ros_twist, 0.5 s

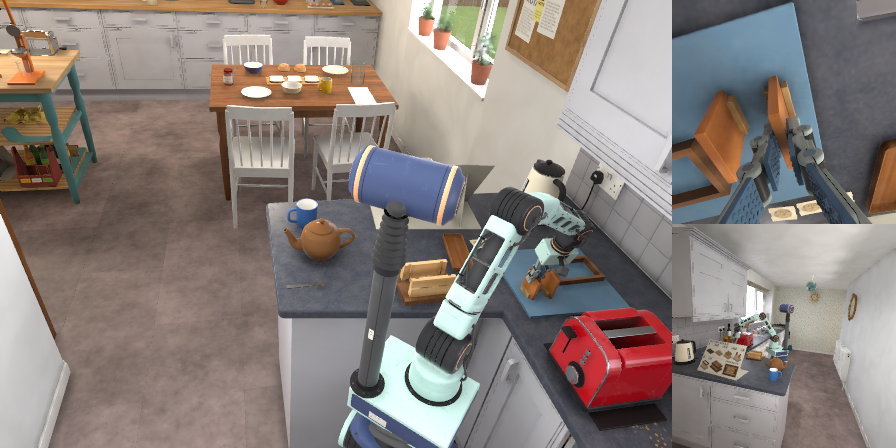R 569 -101 993, 21 19 -96, -69 72 0, 9. Base. Camera -787 -167 2020, 69 42 -59, 56 -82 7

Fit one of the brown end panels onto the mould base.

twist: {linear: {x: 0.000, y: 0.000, z: 0.034}, angular: {x: 0.00, y: 0.00, z: 0.00}}
gripper: {position: 0.000}
cmd_vel: {linear: {x: 0.000, y: 0.000}, angular: {z: 0.000}}
